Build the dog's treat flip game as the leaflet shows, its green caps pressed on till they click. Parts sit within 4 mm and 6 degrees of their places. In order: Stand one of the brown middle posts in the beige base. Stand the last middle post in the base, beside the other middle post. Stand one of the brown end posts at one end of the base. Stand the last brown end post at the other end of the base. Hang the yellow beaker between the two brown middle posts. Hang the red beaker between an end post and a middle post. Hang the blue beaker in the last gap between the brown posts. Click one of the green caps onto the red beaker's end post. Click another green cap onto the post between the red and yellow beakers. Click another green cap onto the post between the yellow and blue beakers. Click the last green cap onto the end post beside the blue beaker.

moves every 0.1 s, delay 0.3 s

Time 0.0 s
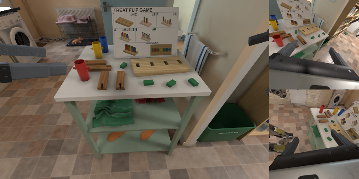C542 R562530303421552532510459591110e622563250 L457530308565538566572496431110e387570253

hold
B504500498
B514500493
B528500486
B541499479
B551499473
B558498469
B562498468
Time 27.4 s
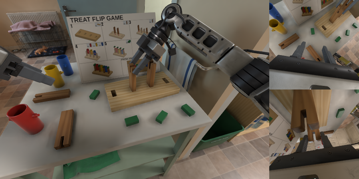C542 R497563349440577478535501406052e574543307 L440547315532582548582500443058e373534247

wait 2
R501497501 L498500500497497498500
R503493501 L496501501494494495500
R506487502 L493502502491489491500
R508482503 L490503502487484488500
R510478503501499500500 L488503503484481487500
R511477502502498500500 L486504505483479486500
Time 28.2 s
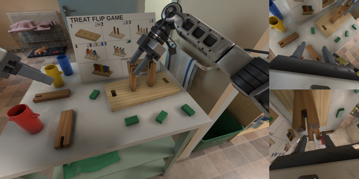C542 R498562349440577478535501406052e574542307 L439548315533583545585495447058e373534247

R514479498506496500500 L486506505482478486500
R517482494511492500500 L485507506482478486500
R521487489517488499500 L485507507483479487500
R523492484521484498500 L484508507483479488503
R524496481523482498500 L484508507483478489500
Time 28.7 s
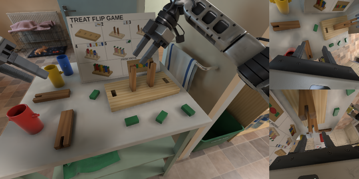C542 R504551349441578480538505408052e576537307 L433550317540585534592463485058e373534246

R525498482522482497500 L484509508483478489500
R526500482521482496500 L483511509483478489500
R526502482520482495500 L482513510482478489500
R526503482520481494500 L480514511482477490500
R527503483520480494500 L479515512481476489500
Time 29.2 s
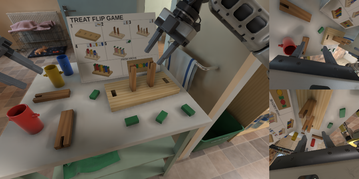C542 R516547341447585495562535430052e591536302 L424554321548584524576446536061e373536246

R528504484520480493500 L478518513481476489500
R528503485520480493500 L478519513481476489500e502502506
R528503486519480492500 L478520513482477490500
R528503488519480491500 L478521513482477490500
R528503490519479491500 L478524513482478490500
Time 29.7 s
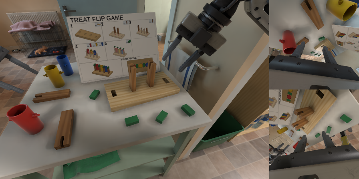C542 R531548332456589512585546473052e605538291 L413562327556581518539455580061e374538249

R528501492519479490500 L478524513483479490500
R528499494520480490500 L479523512485481491500
R527498496520480489500 L481521510487484492500
R526497499518481489500 L486516507490488495500
R522496501516483490500 L492510505494492497500
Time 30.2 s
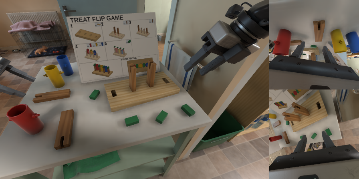C542 R546549326463588529592532522052e618537275 L401574334565574517494483598061e376541254

R516497502512488493500 L496505502
R510497501508492496500
R505499501 L500500500500500500500
R502500501501499499500
R500500501
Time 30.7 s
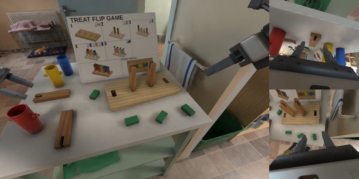C542 R558548325466583545583503556052e626534259 L395581337568571518474500597061e378544258

hold
hold
hold
L503506501
L506513502
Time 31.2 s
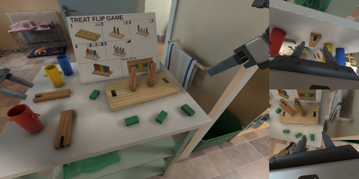C542 R560548326466582546581500559052e627533257 L395581337568571518474500597061e378544258

L508519503
L509521503
L508518502
L505511501
L502505501
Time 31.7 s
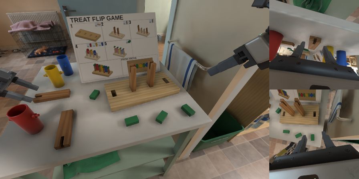C542 R559548326466582546581500559052e627533257 L397587338568571518474500597061e379545259

hold
hold
L500500500500500500467
hold
hold
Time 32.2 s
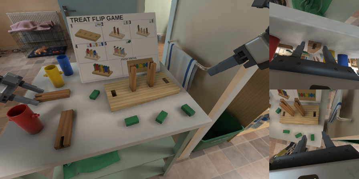C542 R559547326466582546581500559052e627533257 L399592339568571518474500597061e380547259

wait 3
L500496500
L500492499
L503485499502502500500
L508478499506506501500
L517472499511511502500
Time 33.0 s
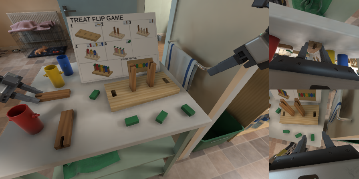C542 R559548326466582546581500559052e627533257 L399591339568571518474500597039e380547259

L524468498516516503500
L532467497520520504500
L536467497522523505500
L540468497523524505500
L542469497523524505500
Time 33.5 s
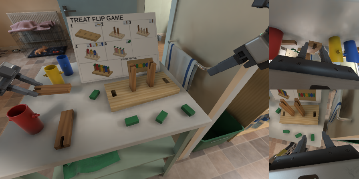C542 R560548326466582546581500559052e627533257 L406579338569570518490484598039e378544257

L543472496523524505500
L544473496523523504500
L546475496523523504500
L548476497523523505500
L549478497523523505500
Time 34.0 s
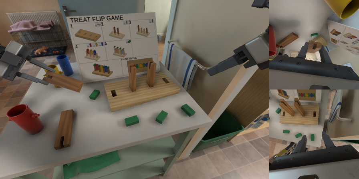C542 R559548326466582546581500559052e627533257 L427562336569570518534447578039e378542258

L550480497524523504500
L552483497524522504500
L554484498523522505500e519496526
L556487499523522505500e522494528
L556489499523522505500e526495529
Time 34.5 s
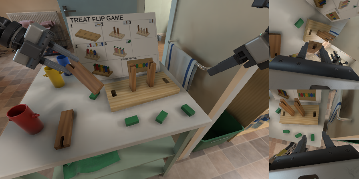C542 R559548326466582546581500559052e627533257 L453550335571568518563428527039e383542267

L556492500522521505500e530498529
L557493502522520505500
L557496504522519505500
L557498506522519505500
L556501509521518505500
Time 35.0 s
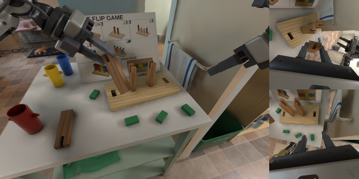C542 R559547326466582546581500559052e627533257 L483543334571568518569435468039e396539282

L554503513520517505500
L551506517519516505500
L548508522518515506500
L542510530517513506500
L535511536515511506500
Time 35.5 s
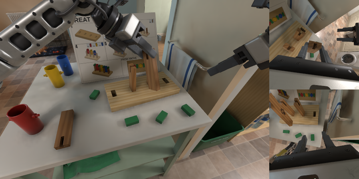C542 R560548326466582546581500559052e627533257 L514543338571568520555464425039e418537296

L523513539512508506500
L514514538509505505500
L505516529505502503500
L500515518502501502500
L498512509
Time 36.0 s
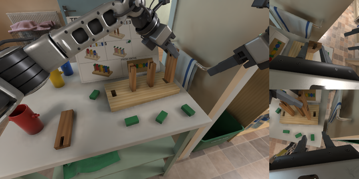C542 R559548326466582546581500559052e627533257 L535548354568570523537494407039e443533301

L499508503
L499505501
hold
hold
hold
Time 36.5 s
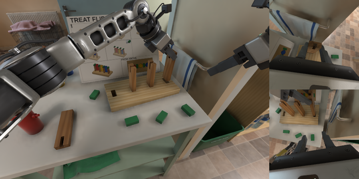C542 R559548326466582546581500559052e627533257 L537555363566571524534500406039e451534300

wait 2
L500501501
L500503501500500499500
L500504500
L500505500
L500506500
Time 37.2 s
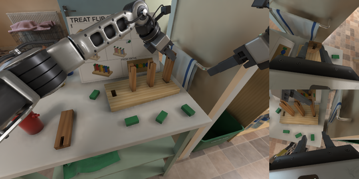C542 R560548326466582546581500559052e627533257 L537556363566571524535500406039e451534300

L500506500
L500506500
L500506500
L500505500
L500505500
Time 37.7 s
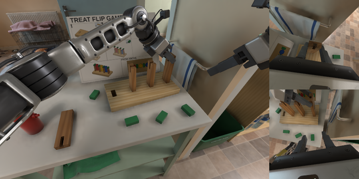C542 R559548326466582546581500559052e627533257 L537559363567570524535499406039e450536300

L500506500
L500506500
L500505500
L500504500500500500513
hold
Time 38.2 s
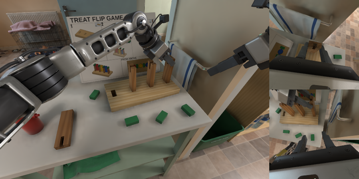C542 R559548326466582546581500559052e627533257 L537562363567570524535499406039e450538300

L500501500
hold
hold
hold
L498497499
L496492499
